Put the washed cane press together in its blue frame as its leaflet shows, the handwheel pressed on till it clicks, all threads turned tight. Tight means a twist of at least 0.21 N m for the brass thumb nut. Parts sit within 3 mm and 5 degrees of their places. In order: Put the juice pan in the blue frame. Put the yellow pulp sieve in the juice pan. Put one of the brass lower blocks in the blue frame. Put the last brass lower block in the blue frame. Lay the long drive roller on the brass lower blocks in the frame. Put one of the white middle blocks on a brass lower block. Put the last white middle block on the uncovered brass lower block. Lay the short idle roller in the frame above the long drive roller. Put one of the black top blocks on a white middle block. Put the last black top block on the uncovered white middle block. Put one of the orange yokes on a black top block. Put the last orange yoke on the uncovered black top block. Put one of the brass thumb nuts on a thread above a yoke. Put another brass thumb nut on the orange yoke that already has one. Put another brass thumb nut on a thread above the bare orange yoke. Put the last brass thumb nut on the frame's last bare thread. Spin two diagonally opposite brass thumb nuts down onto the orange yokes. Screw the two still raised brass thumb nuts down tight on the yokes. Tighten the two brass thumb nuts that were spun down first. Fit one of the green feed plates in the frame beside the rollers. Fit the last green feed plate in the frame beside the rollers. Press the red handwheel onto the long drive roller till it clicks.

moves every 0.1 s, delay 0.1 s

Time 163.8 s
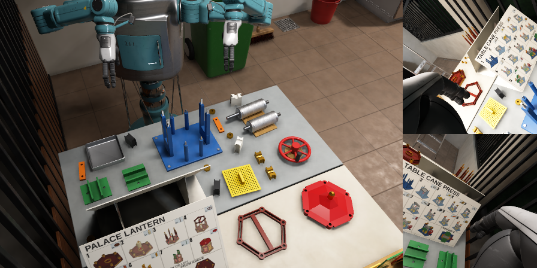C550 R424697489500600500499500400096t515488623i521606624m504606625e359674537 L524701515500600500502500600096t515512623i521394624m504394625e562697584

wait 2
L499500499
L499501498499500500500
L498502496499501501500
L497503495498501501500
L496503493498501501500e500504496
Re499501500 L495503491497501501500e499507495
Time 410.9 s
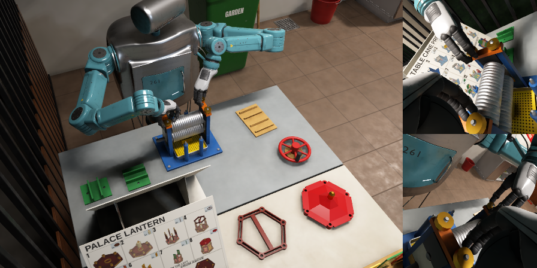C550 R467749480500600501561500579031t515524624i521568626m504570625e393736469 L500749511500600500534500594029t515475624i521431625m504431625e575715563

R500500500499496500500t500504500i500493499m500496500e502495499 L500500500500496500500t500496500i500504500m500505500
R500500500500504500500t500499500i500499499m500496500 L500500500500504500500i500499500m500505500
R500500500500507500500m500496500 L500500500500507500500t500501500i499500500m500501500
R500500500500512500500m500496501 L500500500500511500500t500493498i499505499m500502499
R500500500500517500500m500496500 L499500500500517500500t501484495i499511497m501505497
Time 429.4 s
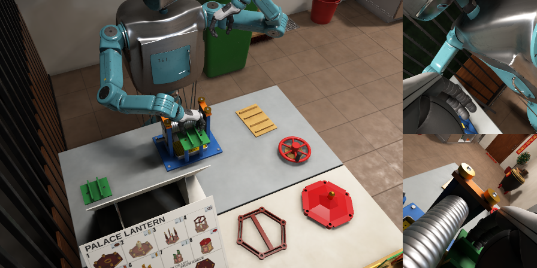C550 R489765482501600499592500540039t515519624i521573625m504573625e411740504 L521714576500600500597500524038t515480624i521426625m504427625e584721601

hold
R500502500
R500503500
R500503500
R500503500
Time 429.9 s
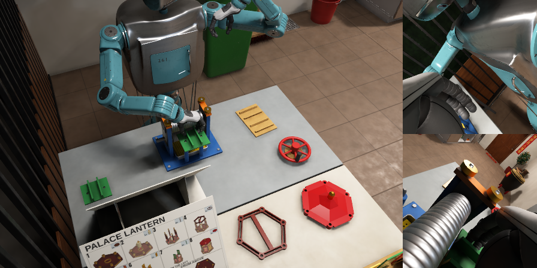C550 R489767482501600499592500540039t515519624i521573625m504573625e411741504 L521714576500600500597500524038t515480624i521426625m504427625e584721601

R500504500
R500505500
R500505500
R500505500
R500505500
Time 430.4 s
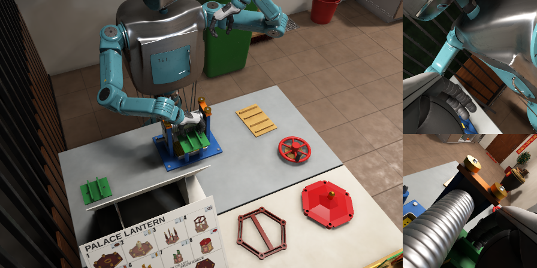C550 R489769482501600499592500540039t515519624i521573625m504573625e410743505 L521714576500600500597500524038t515480624i521426625m504427625e584721601

R500504500
R500503500
hold
hold
Rt501516497i499490498m501494499
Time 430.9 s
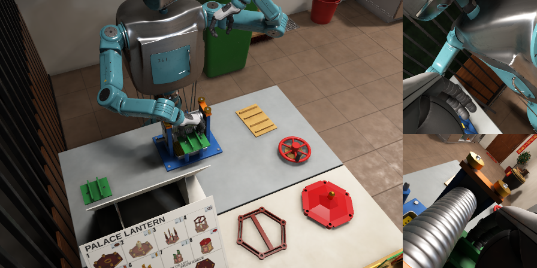C550 R489771482501600499592500540039t515519624i521572625m504573625e410743505 L521714576500600500597500524038t515480624i521426625m504427625e584721601

Rt500506499i500496499m500498499
Rt500499500i500501500m500501500
Rt500499500i500501500
Rt500498500i500502500m500502500
Rt500498500i500502500m500502500
Rt500495500i500506500m500506500
Rt500493500i500508500m500507500
Rt500495500m500506500
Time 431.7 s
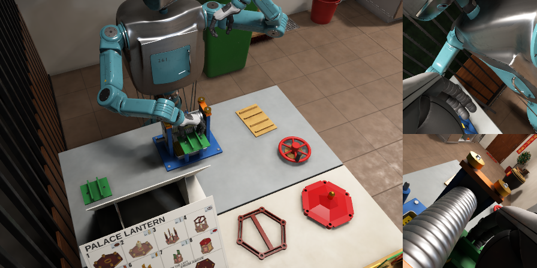C550 R489771482501600499592500540046t515515624i521576625m504577625e410744505 L521714576500600500597500524038t515480624i521426625m504427625e584721601

Ri500503500
Ri500501500
hold
R500498500
R500489500
R500479500500502500500t500498500i500502500m500502500
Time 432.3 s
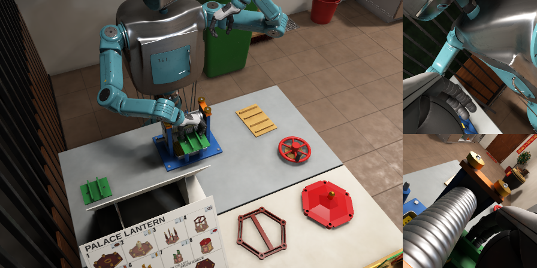C550 R489770482501600499592500540057t515510624i521583625m504583625e410743505 L521714576500600500597500524038t515480624i521426625m504427625e584721601

R499472500500508500500e495485496
R498467499500516500500m500502500
R495460498500523500500
R491456496500528500500
R483455493500531500500
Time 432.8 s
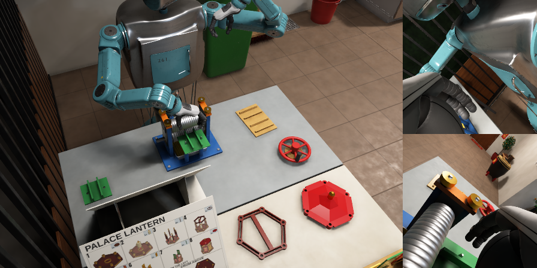C550 R488755482500600499598500519061t515509624i521584625m504584625e407736503 L521714576500600500597500524038t515480624i521426625m504427625e584721601

R476459490501531500500
R467468487501531500500
R461477484500531500500
R457487482500531500500
R455496481500531500500
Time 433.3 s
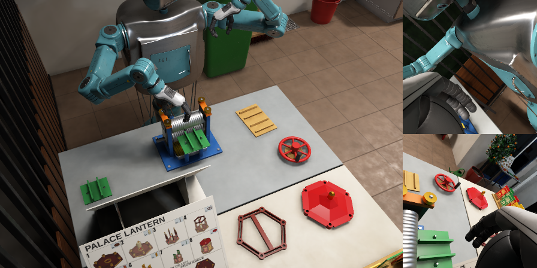C550 R474736476500600499593500463061t515509624i521584625m504585625e394728502 L521714576500600500597500524038t515480624i521426625m504427625e584721601

R454504481500531500500e466498507
R455509482500531500500e466500509
R456513482501531500500
R457517482501531500500
R457520482500531501500
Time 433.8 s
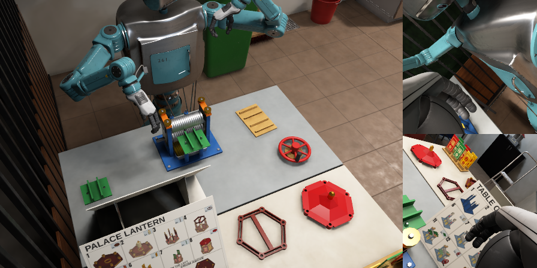C550 R450738466500600500558500418061t515509624i521584625m504585625e377727506 L521714576500600500597500524038t515480624i521426625m504427625e584721601

R458521483500531501500
R459522483500531500500
R460524483500531500500
R460526483500531501500
R461527484500531501500
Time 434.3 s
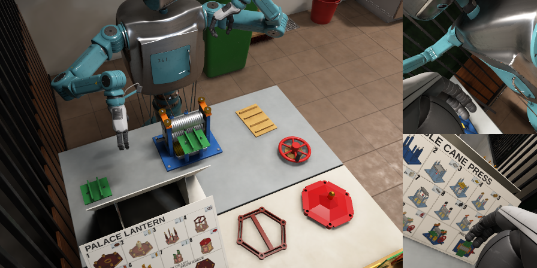C550 R427749457500600500504500400061t515509624i521584625m504585625e367731511 L521714576500600500597500524038t515480624i521426625m504427625e584721601

R462528485500531500500
R463530485500531500500e496506503
R464531485500531501500
R464531485499531501500
R466533486499531501500
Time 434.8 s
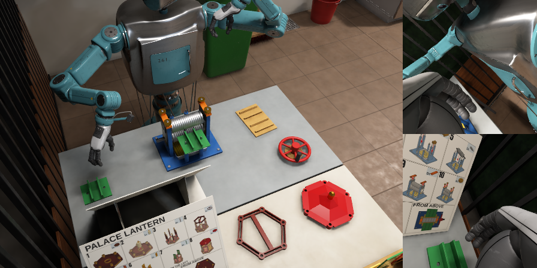C550 R407765448500600501449501414061t515509624i521584625m504585625e364735513 L521714576500600500597500524038t515480624i521426625m504427625e584721601

R468535487500530500500
R474533490500527500500
R481530492500523501500
R489524495499516501500
R495518498499509500500
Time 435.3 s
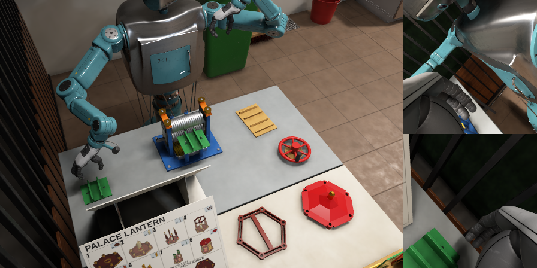C550 R392782442500600501413500451061t515509624i521584625m504585625e369742512 L521714576500600500597500524038t515480624i521426625m504427625e584721601

R498510500
R500504500500501500500
hold
hold
R500509500
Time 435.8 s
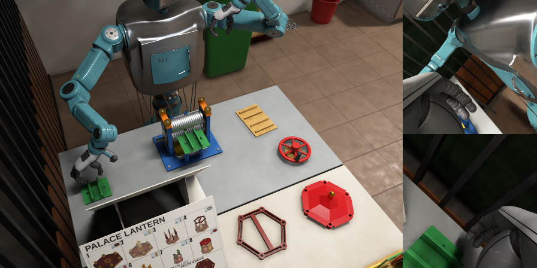C550 R391787441500600500409500459061t515509624i521584625m504585625e371744511 L521714576500600500597500524038t515480624i521426625m504427625e584721601

R501519501
R501525501
R500525500e502506502
R500522500
R500516501t500504500i500497500m500497500
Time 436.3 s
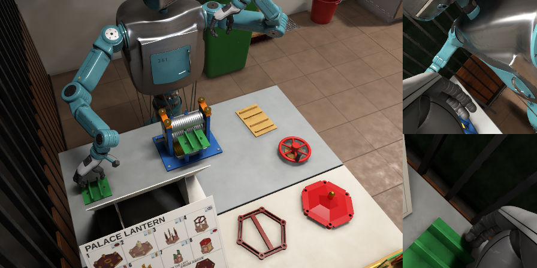C550 R391796441500600500409500459061t515509624i521584625m504585625e372747512 L521714576500600500597500524038t515480624i521426625m504427625e584721601

R500509501t500506500i500495500m500495500
Ri500495500
Rt500505500i500495500m500495500
Rt500504500i500495500m500495500
Rt500504500i500495500m500495500
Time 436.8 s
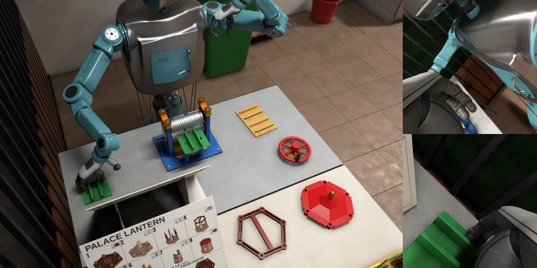C550 R391801442500600500409500459050t515514624i521579625m504580625e372748513 L521714576500600500597500524038t515480624i521426625m504427625e584721601

Rt500504500i500495500m500495500
Rt500504500i500495500m500495500
Rt500499500i500498500m500495500
Rt500504500i500498500m500499500
Rt501513498i500493499m500498499
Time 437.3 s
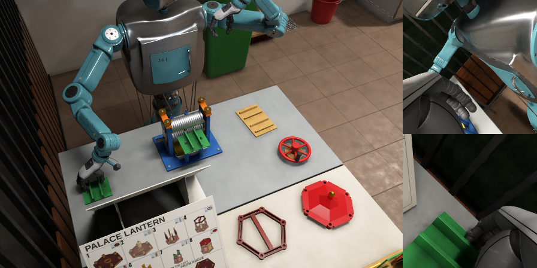C550 R391801442500600500409500459042t515516624i521574626m504573626e372748513 L521714576500600500597500524038t515480624i521426625m504427625e584721601

Rt502521495i499489497m500496498
Rt502521495i499487497m500494498
Rt502522495i499485497m500491498
Rt501521496i500485497
hold
Rm501492498
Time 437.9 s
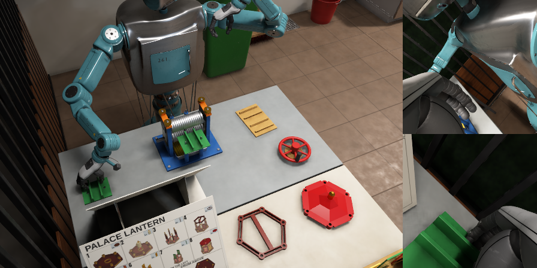C550 R391801442500600500409500459039t515520624i521573625m504573625e372748513 L521714576500600500597500524038t515480624i521426625m504427625e584721601

R500498500
R500491499
R500481500
R499473505500494500500
R498468510500486500500
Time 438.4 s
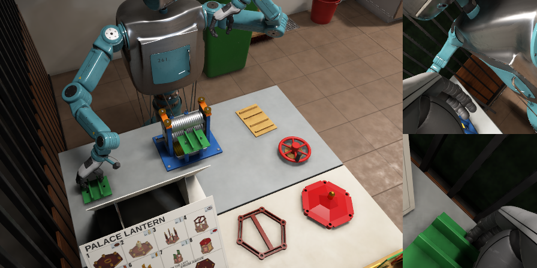C550 R391797442500600500409500459039t515519624i521573625m504573625e372747512 L521714576500600500597500524038t515480624i521426625m504427625e584721601

R500462517500478500500
R503457523500473500500
R508456528501470500500
R513456530501469500500
R518459531501468500500e475476517
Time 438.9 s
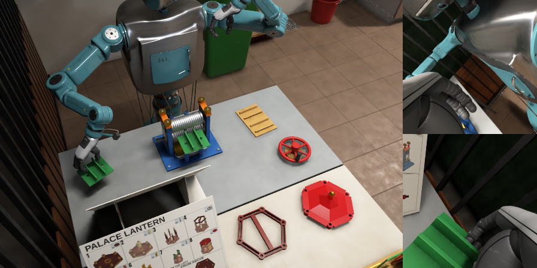C550 R392777451500600500432499426039t515519624i521573625m504573625e355738520 L521714576500600500597500524038t515480624i521426625m504427625e584721601

R521461532501468499500
R524464533501468499500
R527466533500468499500
R531469533501468499500
R533471533501468500500
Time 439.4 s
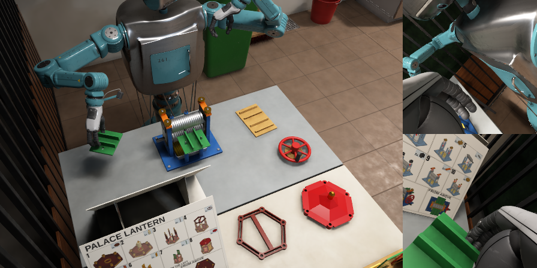C550 R403757469499600499485499401039t515519624i521572625m504573625e345728528 L521714576500600500597500524038t515480624i521426625m504427625e584721601

R535474533501468500500
R537476533501468499500
R539478533501469499500
R541480533501469499500
R543484532501468499500
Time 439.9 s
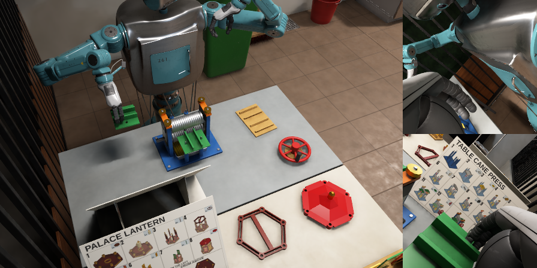C550 R423742488499600499546500411039t515519624i521572625m504573625e349727523 L521714576500600500597500524038t515480624i521426625m504427625e584721601

R544487532501468499500e525500478
R545490531501468499500
R546493530501468499500
R548499527501468499500
R548505525500468500500
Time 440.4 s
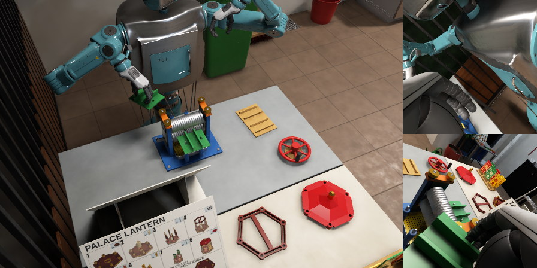C550 R444737503500600500585500447039t515519624i521572625m504573625e362727513 L521714576500600500597500524038t515480624i521426625m504427625e584721601

R548513521500468500500
R547520516501469499500
R541529509501469499500t503522495
R535536502500470499500
R525538496500473499500
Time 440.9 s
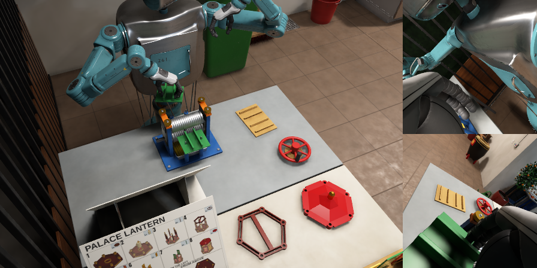C550 R469746513500600500600500502039t515519624i521572625m504573625e384735505 L521714576500600500597500524038t515480624i521426625m504427625e584721601

R517536492500477500500
R509529492499483500500
R504520494499489499500
R501510497
R500504499500499500500
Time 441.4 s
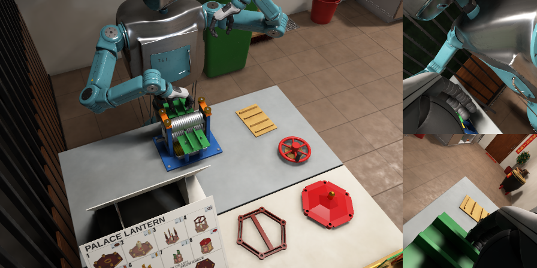C550 R477762510500600500592500539039t516519624i521572625m504573625e392745506 L521714576500600500597500524038t515480624i521426625m504427625e584721601

hold
hold
hold
R501501499501499501500
R501503498501498501500
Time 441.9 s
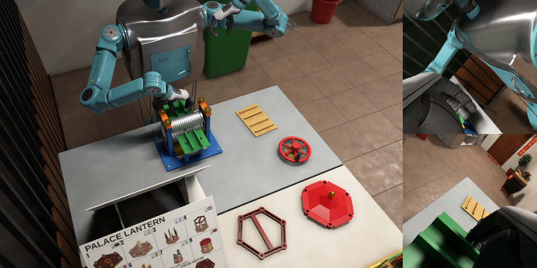C550 R477763510500600500592500540039t516519624i521572625m504573625e392745506 L521714576500600500597500524038t515480624i521426625m504427625e584721601

R501504498501498501500
R500504499
R500503500
R500503500
R500502500
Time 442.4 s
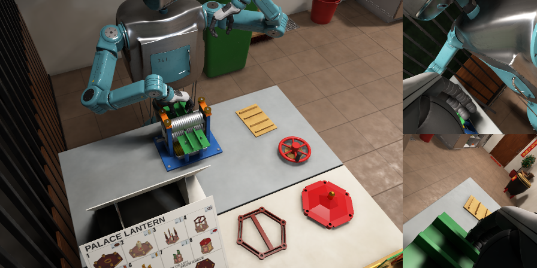C550 R477766509499600501591501542039t516519624i521572625m504573625e393746506 L521714576500600500597500524038t515480624i521426625m504427625e584721601

R500502500t501522495m500493498
R500503500
R500504500
R500504500
R500505500
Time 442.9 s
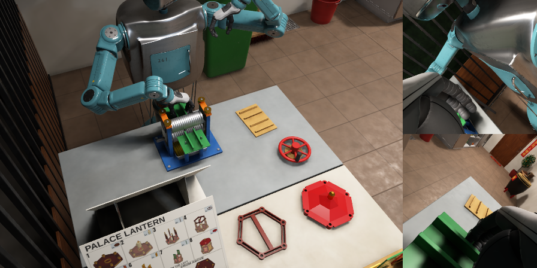C550 R477767509499600501591501542039t515519624i521572625m504573625e393747506 L521714576500600500597500524038t515480624i521426625m504427625e584721601

R500505500
R500505500
R500505500
R500505500
hold
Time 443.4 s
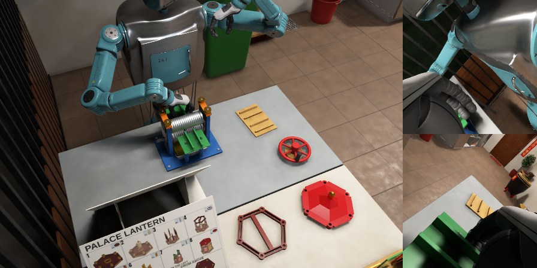C550 R477770509499600501591500542039t515519624i521572625m504573625e392748507 L521714576500600500597500524038t515480624i521426625m504427625e584721601

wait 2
Rt500511498i500493499m500496499
Rt501500500i500499500m500499500
Rt500499500i500501500m500501500
Rt500499500i500502500m500502500
Rt500499500i500502500m500503500
Rt500498500i500503500m500503500
Rt500492500i500508500m500508500
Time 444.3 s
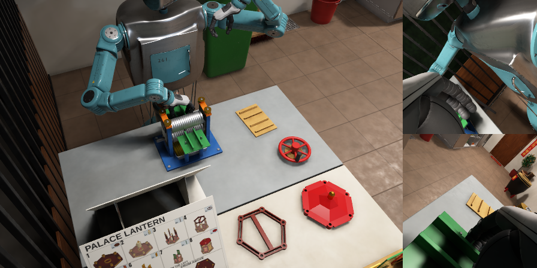C550 R477770509499600501591501542043t515517625i522575626m504575626e392748507 L521714576500600500597500524038t515480624i521426625m504427625e584721601

Rt500493500
Rt500496500
hold
R500494500
R500484500
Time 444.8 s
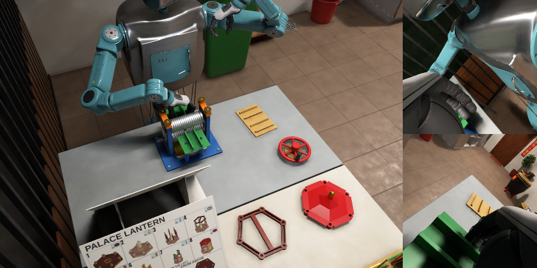C550 R477770509499600501591501542057t515510625i522582626m504583626e392748507 L521714576500600500597500524038t515480624i521426625m504427625e584721601

R501471499t500503500i499499500m500499500
R502459496t500508499i499496499m500497499
R504452490t500503500i500498500m500498500e513470491
R507449484t500505500i500497500m500498500
R509452480t500498500i500500501
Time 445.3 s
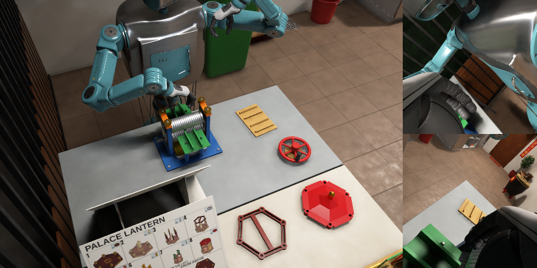C550 R478754507499600501591500542050t515516624i521580625m504581625e397739504 L521714576500600500597500524038t515480624i521426625m504427625e584721601

R510460478
R509472480
R507484483i500500499
R504493488
hold
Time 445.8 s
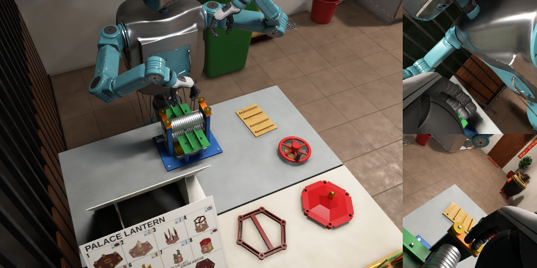C550 R483735497499600502591500542051t515514624i521580626m504580625e407726502 L521714576500600500597500524038t515480624i521426625m504427625e584721601

R501500499
hold
hold
B501503500
B505511500
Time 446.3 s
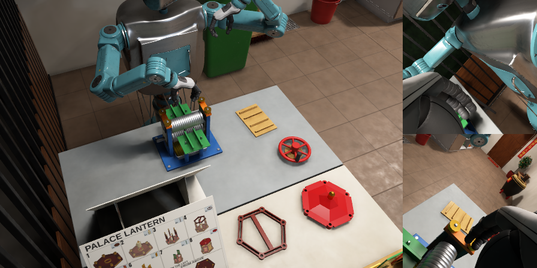C550 R483735495499600501591501542051t515514624i521580625m504580625e408725502 L521714576500600500597500524038t515480624i521426625m504427625e584721601

B510522500
B514534500
B518543500
B521550500
B523555500
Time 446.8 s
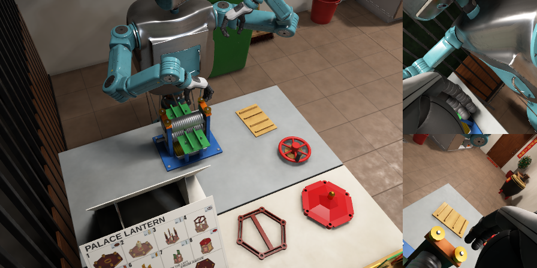C550 R502735496499600501591500542051t515514624i521580625m504580625e429726502 L539714576500600500597500524038t515480624i521426625m504427625e605721601

B524557500
B524557500
B522553500
B519547500
B516539500
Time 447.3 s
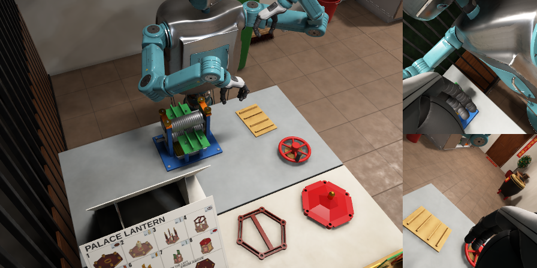C550 R532735496499600501591501542051t515514624i521580625m504580625e457726503 L570714577500600500597500524038t515480624i521426625m504427625e632721602

B513530500
B508519500
hold
hold
hold
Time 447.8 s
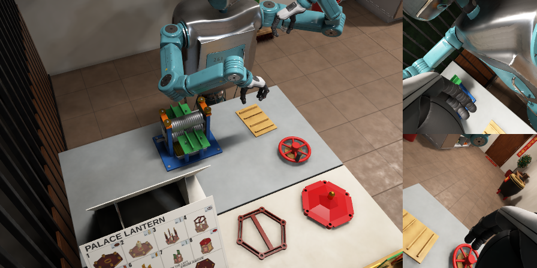C550 R548735497498600501591501542051t515514624i521580625m504580625e472725503 L586714577500600500597500524038t515480624i521426625m504427625e648721602

hold
hold
hold
hold
hold
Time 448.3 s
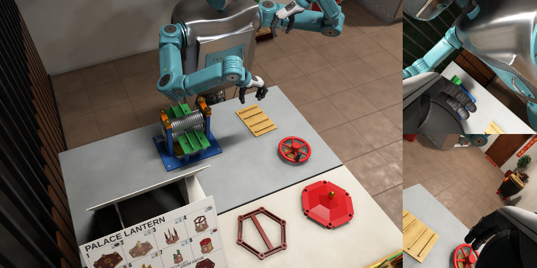C550 R547735497499600501591501542051t515514624i521580625m504580625e472726503 L585714577500600500597500524038t515480624i521426625m504427625e647721602

hold
R500489500
R500477500500499500500
R503469503501494501500
R507466506501487501500
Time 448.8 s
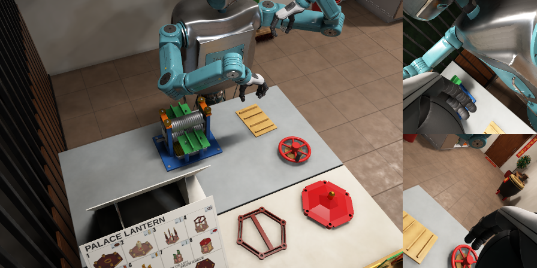C550 R547730497499600501591501542051t515514624i521580625m504580625e473723503 L585714577500600500597500524038t515480624i521426625m504427625e647721602

R519466511502479502500e540462512
R531471515503474503500e552453522
R540495516502476502500e553463525
R544522512502482502500e553481528
R542539505501493502500e542498523
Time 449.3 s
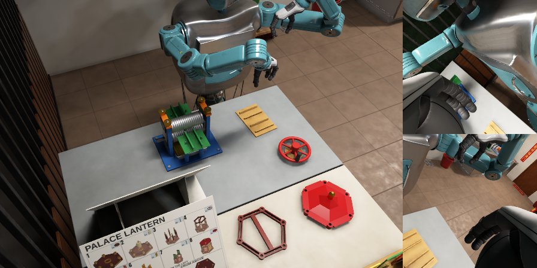C550 R559717503494600504569501572051t515514624i521580625m504580625e495704511 L585714577500600500597500524038t515480624i521426625m504427625e647721602

R539548500499505501500e526510512 Le501501501
R536551494498516501500e508519502
R533551493498523500500
R531552491498528500500
R529548487497531499500
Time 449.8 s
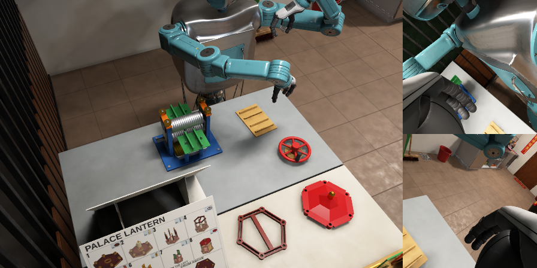C550 R579741504492600505577504563051t515514624i521580625m504580625e508709517 L585714578500600500597500524038t515480624i521426625m504427625e647721602

R525542486497533498500
R521537487497533498500e488514491
R519534485497533498500e491509495
R518532484497533498500e497506498
R516528483497532497500e501507500
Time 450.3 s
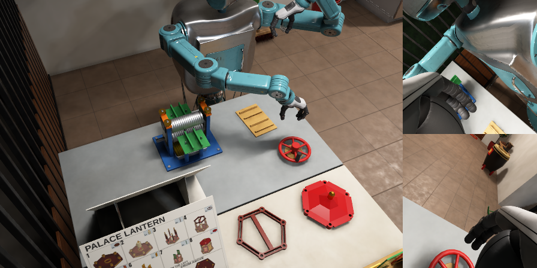C550 R592764497494600503599505511051t515514624i521580625m504580625e504718514 L585714577500600500597500524038t515480624i521426625m504427625e647721602

R515526483497532497500e506511503
R514523483498530497500e510513506
R512520484498526497500e512513507
R509516488498519498500e510511507
R505513492499513498500e507510505
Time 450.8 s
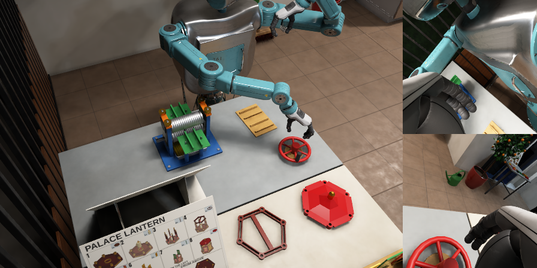C550 R600777488498600501591502458051t515514624i521580625m504580625e509723516 L585714577500600500597500524038t515480624i521426625m504427625e647721602

R502508495499507499500
hold
hold
hold
R500510499
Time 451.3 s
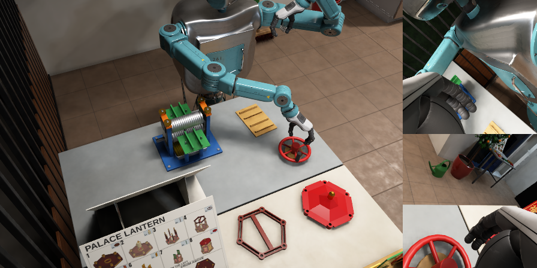C550 R601781486500600500585500448051t515514624i521580625m504580625e511726518 L585714577500600500597500524038t515480624i521426625m504427625e647721602

R499519499
R499525499e501519502
R499526499
R500523500
R500516500t500503500i500498500m500497500
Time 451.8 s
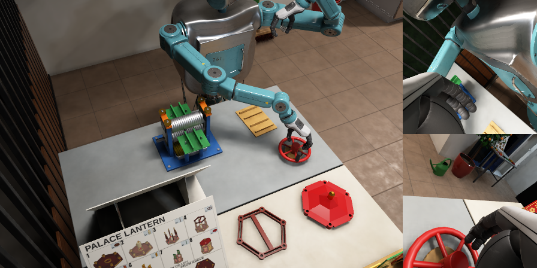C550 R601790485500600500585500448051t515514624i521580625m504580625e512733519 L585714577500600500597500524038t515480624i521426625m504427625e647721602

R500508500t500505500i500495500m500495500
R500503500m500495500
Rt500504500i500495500m500495500
Rt500504500i500496500m500495500
Ri500496500m500495500
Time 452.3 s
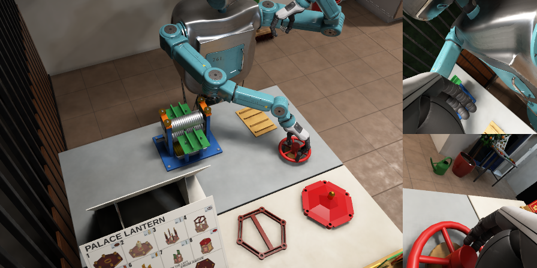C550 R601794485500600500585500448042t515518624i521575625m504575625e512735520 L585714577500600500597500524038t515480624i521426625m504427625e647721602

Rt500504500i500496500m500495500
Rt500504500i500496500m500495500
Ri500496500m500495500
Rt500499500i500496500m500495500
Ri500496501m500499500
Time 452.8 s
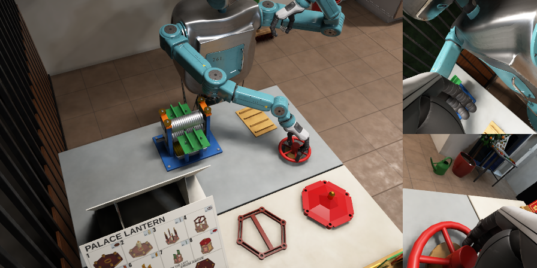C550 R601794485500600500585500448031t516522624i521568625m504567626e512735520 L585714577500600500597500524038t515480624i521426625m504427625e647721602

hold
Rt500509499i500496499m500496499
Rt502526493i500486495m500491496
Rt503534489i499481492m500487495
hold
Rt503532489i499480493m501487496
hold
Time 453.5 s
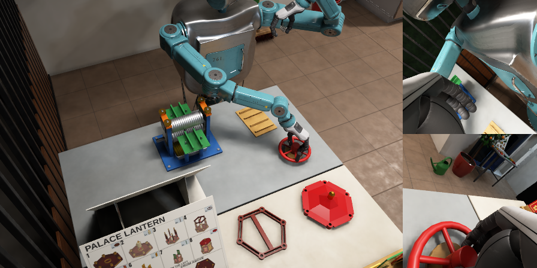C550 R601794485500600500585500448026t516524624i521565625m503565625e512735520 L585714577500600500597500524038t515480624i521426625m504427625e647721602

Rm501487495
R500498500
R500490500
R500479499
R496466498501502500500t503536485i498479491m501486494
